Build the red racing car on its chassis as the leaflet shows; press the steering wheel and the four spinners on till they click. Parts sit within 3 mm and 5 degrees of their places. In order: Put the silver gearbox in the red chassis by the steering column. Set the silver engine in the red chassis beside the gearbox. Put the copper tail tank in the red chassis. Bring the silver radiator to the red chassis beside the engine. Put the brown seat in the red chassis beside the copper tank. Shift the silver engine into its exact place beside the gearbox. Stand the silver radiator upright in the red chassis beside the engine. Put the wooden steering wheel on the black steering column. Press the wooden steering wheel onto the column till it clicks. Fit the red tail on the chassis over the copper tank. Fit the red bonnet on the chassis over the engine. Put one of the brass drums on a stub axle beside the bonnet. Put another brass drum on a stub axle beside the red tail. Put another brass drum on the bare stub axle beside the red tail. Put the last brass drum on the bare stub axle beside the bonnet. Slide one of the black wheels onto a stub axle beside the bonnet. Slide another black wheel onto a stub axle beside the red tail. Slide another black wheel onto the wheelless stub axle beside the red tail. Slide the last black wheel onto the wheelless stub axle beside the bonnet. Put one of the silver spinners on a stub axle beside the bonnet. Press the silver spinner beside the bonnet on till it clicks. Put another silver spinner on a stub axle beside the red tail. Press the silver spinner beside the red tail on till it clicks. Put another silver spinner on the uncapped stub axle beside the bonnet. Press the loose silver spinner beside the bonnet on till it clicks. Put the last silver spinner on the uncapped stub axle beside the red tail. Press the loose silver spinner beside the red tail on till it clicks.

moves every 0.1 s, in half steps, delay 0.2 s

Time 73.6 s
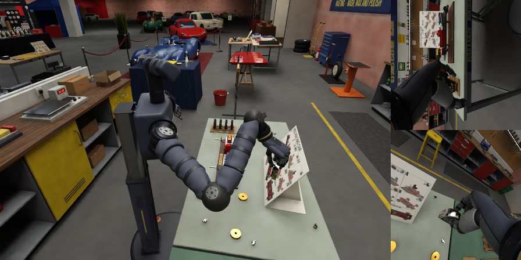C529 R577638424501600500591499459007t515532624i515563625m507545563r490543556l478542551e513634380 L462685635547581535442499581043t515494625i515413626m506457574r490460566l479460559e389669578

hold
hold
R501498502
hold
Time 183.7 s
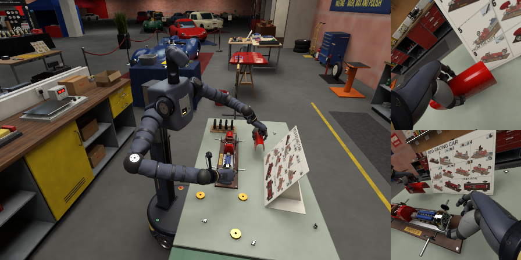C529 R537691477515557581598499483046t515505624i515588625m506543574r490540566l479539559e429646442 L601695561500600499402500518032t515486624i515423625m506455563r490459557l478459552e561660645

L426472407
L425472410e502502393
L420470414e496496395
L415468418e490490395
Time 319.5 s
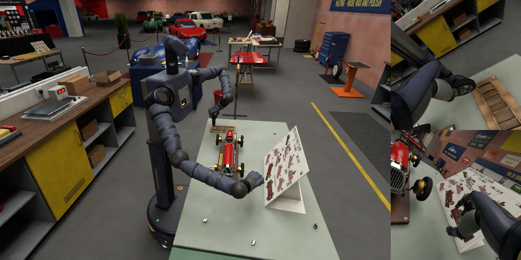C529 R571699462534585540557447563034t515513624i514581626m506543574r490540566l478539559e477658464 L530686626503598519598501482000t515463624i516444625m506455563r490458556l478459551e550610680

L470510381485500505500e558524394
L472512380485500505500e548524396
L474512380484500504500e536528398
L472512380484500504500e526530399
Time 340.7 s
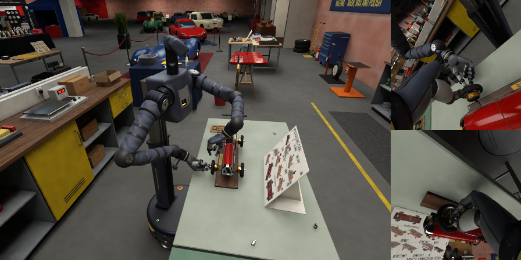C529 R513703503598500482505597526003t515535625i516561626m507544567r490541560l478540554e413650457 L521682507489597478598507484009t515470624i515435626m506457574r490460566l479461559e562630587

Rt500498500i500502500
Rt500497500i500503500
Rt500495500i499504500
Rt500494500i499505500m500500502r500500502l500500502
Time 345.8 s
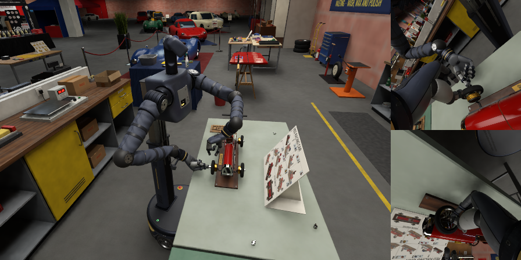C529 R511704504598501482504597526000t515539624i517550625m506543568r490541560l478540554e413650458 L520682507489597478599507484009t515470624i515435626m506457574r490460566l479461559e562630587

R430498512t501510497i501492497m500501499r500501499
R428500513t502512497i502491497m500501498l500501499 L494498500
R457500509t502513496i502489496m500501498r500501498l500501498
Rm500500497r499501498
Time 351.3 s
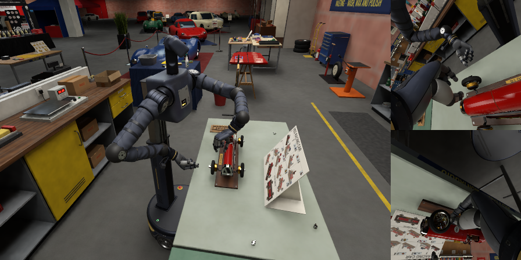C529 R496703506598500482505597526000t514539625i518550625m506543574r490541565l479539559e405642457 L536672505498598482599504510017t515476624i516431625m506457574r490460566l479461559e566622590

L599438505510448499500e518452532
L600440511511446500500e516454533
L599444515509446501500
L597448522507446502500
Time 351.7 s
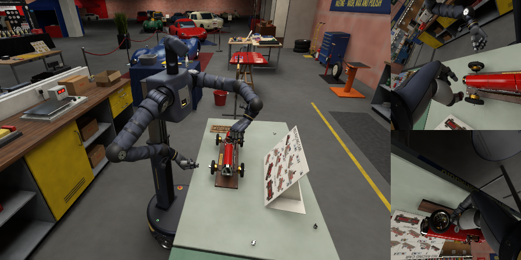C529 R496703506598500482505597526000t514539625i518550625m506543574r490541565l479539559e405642457 L556660505504599490590501544017t515476624i516430625m506457574r490460566l479461559e570614595

L596452529508446504500
L594458536508446504500
L591466542508446504500e507466544
L592472548506446504500e507468544
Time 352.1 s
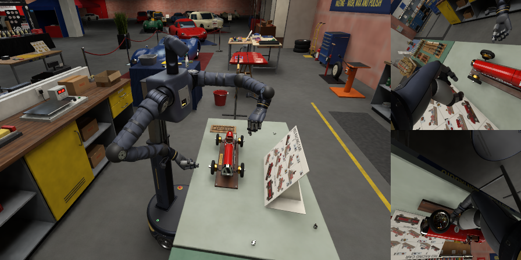C529 R496703506598500482505597526000t514539625i518550625m506543574r490541565l479539559e405642457 L577648511504600498563499577017t515476624i516430625m506457574r490460566l479461559e572606603

L590476555506448504500
L587482560506448504500
L587492564506446504500
L584498570505446502500e501486551
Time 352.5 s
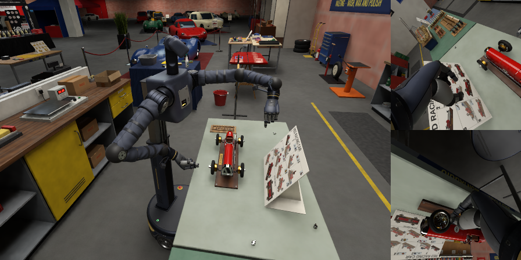C529 R496703506598500482505597526000t514539625i518550625m506543574r490541565l479539559e405643457 L597642522500600503527497596017t515476624i516430625m506457574r490460566l479461559e574600613

L580502573505446502500e499482551
L575508577507446502500
L571514581506446500500
L570518583506446500500
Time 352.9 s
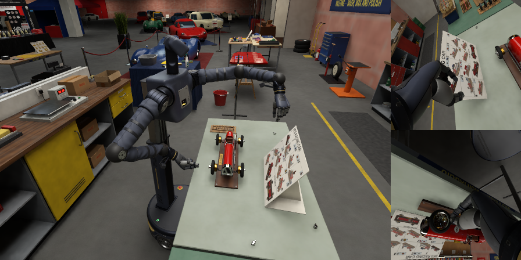C529 R496703506598500482505597526000t514539625i518550625m506543574r490541565l479539559e405642457 L615642538494600506485493599017t515476624i516430625m506457574r490460566l479461559e574597624

L566524585506446500500e491492546
L563526586506446498500e490490544
L558528585505446496500e493496539
L553530583505446496500e494498532
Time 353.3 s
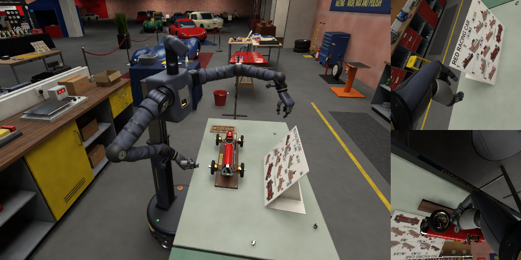C529 R496703506598500482505597526000t514539625i518550625m506543574r490541565l479539559e405642457 L631647557491599508446488584017t515476624i516430625m506457574r490460566l479461559e573596634

L549534582505446496500
L545534579505446496500
L540538577503446497500
L537540574502446495500
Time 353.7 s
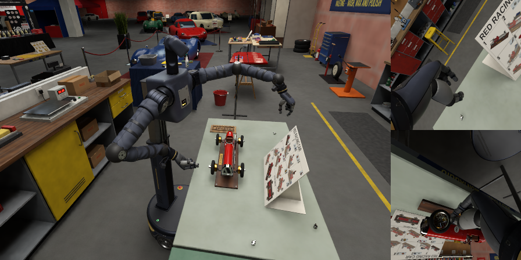C529 R496703506598500482505597526000t514539625i518550625m506543574r490541565l479539559e405642457 L643655578490599507414488550017t515476624i516430625m506457574r490460566l479461559e571596643

L532542571502446495500e496504512
L528544566501444496500e498504505
L523548564501444496500e502512499
L518554562501446496500e503518497
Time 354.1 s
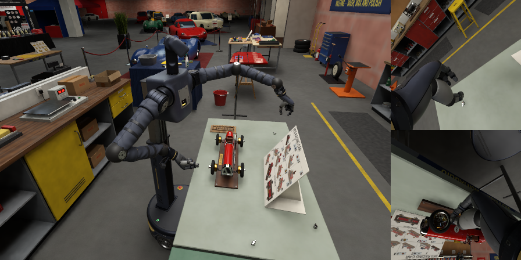C529 R496703506598500482505597526000t514539625i518550625m506543574r490541565l479539559e405642457 L650663592491599504402490515017t515476624i516430625m506457574r490460566l479461559e570597646

L515558558500446494500e502520495
L508564557500446494500
L500570553501446496500
L495576551501444496500
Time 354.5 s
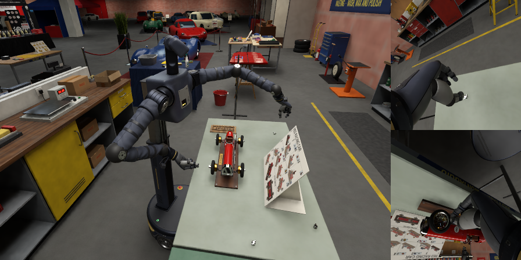C529 R496703506598500482505597526000t514539625i518550625m506543574r490541565l479539559e405642457 L654675606493600501404494474017t515476624i516430625m506457574r490460566l479461559e571601646

L489582546500446494500
L484586544502450493500
L484580533502462495500e504538471
L487564522503474497500e504534471
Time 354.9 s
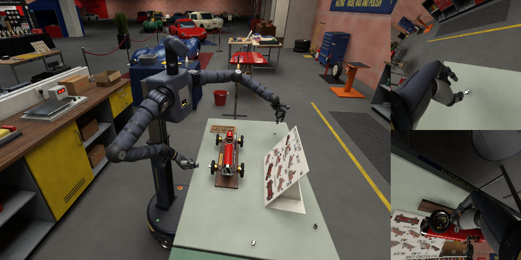C529 R496703506598500482505597526000t514539625i518550625m506543574r490541565l479539559e405642457 L652693617498600498422497437017t515476624i516430625m506457574r490460566l479461559e572609643

L493534509502486499500
Rt500503499 L497512503
hold
hold
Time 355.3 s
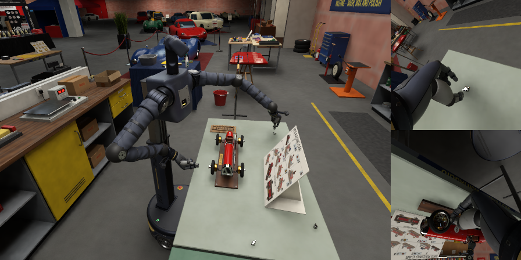C529 R496703506598500482505597526000t514539625i518550625m506543574r490541565l479539559e405642457 L650704621499600500434499425017t515476624i516430625m506457574r490460566l479461559e572617638

hold
hold
hold
L501498497
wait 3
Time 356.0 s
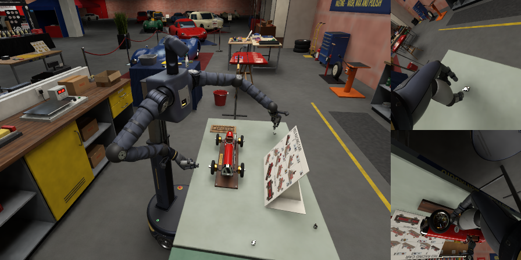C529 R496703506598500482505597526000t514539625i518550625m506543574r490541565l479539559e405642457 L650704621499600500434499425017t515476624i516430625m506457574r490460566l479461559e572617637

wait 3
L499524503501500497500
L498546505
L499552504
L501544502
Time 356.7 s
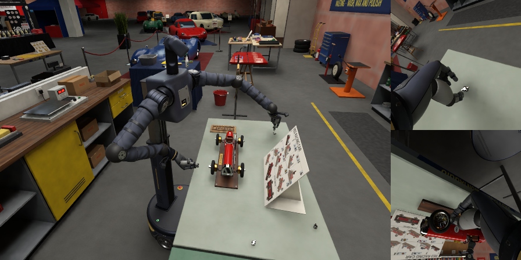C529 R496703506598500482505597526000t514539625i518550625m506543574r490541565l479539559e405642457 L650708621500600500434500425017t515476624i516430625m506457574r490460566l479461559e572618637

L499536498
L500526500
L500514500
hold
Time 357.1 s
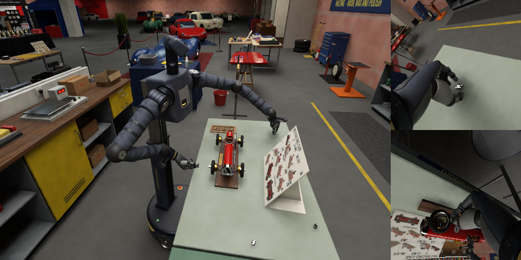C529 R496703506598500482505597526000t514539625i518550625m506543574r490541565l479539559e405642457 L650717621500600500434500425017t515476624i516430625m506457574r490460566l479461559e571626633

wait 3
Lt500499500
Lt500495500i499503500
hold
Li500504500
Lt500496500i500504500
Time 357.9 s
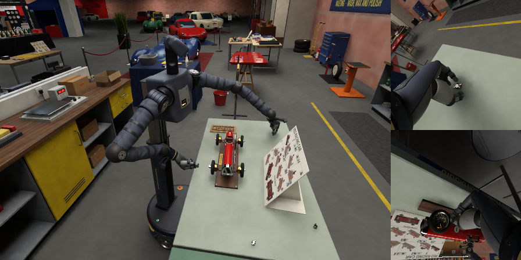C529 R496703506598500482505597526000t514539625i518550625m506543574r490541565l479539559e405642457 L650718621500600500434500425015t515474624i515431625m506457574r490460566l479461559e571627632

Lt500496500i500504500
Li500504500
Lt500496500i500504500
Lt500496500i500504500
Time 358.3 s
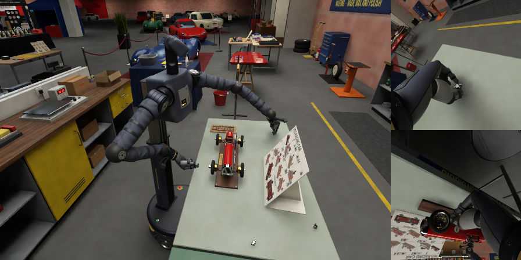C529 R496703506598500482505597526000t514539625i518550625m506543574r490541565l479539559e405642457 L650718621500600500434500425008t515470624i515436625m506457574r490460566l479461559e571627632

Lt500496500i501504500
L500502500t500501500i500503500
Lt500496499i500504499
Lt501493498i501507498m500500497r500500497l501500498
Lt501492498i501506498
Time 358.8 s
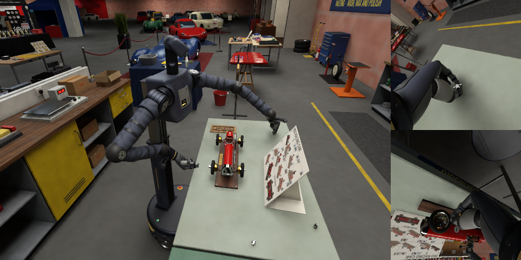C529 R496703506598500482505597526000t514539625i518550625m506543574r490541565l479539559e405642457 L650718621501600500434501425005t515468625i515439626m506457574r490460566l479461559e571627632

Lt501491498i501507498m500500497l501500497
Lm500500497r499500497
Lm500500497l500500498
Lm500500497r500500497l500500498
hold
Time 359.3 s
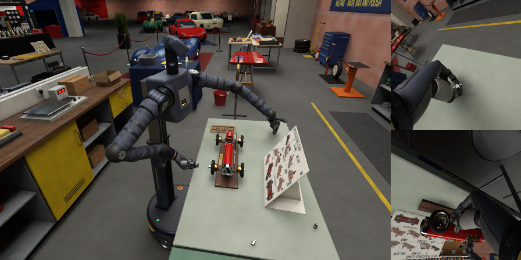C529 R496703506598500482505597526000t514539625i518550625m506543574r490541565l479539559e405642457 L650718621500600500434501425003t515467624i516440625m506456570r490460562l479461556e571627632

Lm500500497r500499497l500499498
hold
hold
Rt501504499 Lm500499498r500499499l500499499
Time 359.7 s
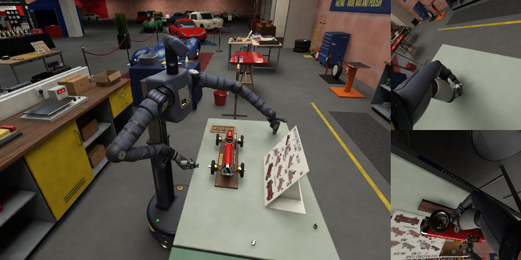C529 R496703506598500482505597526000t514539625i518550625m506543574r490541565l479539559e405642457 L650718621500600500434500425003t515466625i516440625m506456567r490459559l479460554e571627632

hold
hold
hold
hold
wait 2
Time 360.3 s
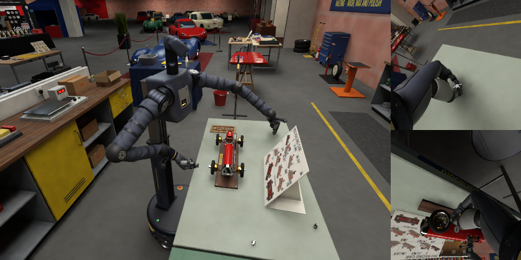C529 R496703506598500482505597526000t514539625i518550625m506543574r490541565l479539559e405642457 L650718621500600500434500425004t515466625i516440625m506455564r490458558l478459552e571627632

hold
hold
Rt500503499
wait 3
Rm500500499
Rt501504499
hold
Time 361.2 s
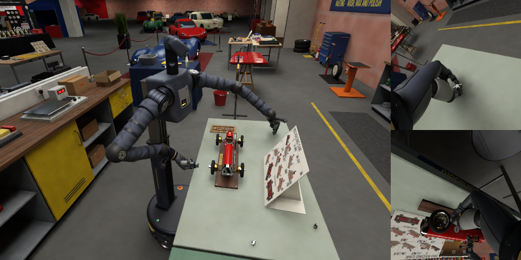C529 R496703506598500482505597526000t514539625i518550625m506543573r490541565l479539559e405642457 L650718621500600500434500425004t515466625i516440625m506455564r490458558l478459552e571627632

R502494489499502504500 L498486501
R505486466499504509500 L492458503500504500500
R508490444500504511500 L479434507500514500500e504430564
R511504430500506513500 L458430513500524500500e490420591
R518512419498506513500 L438430516500530500500e472442612
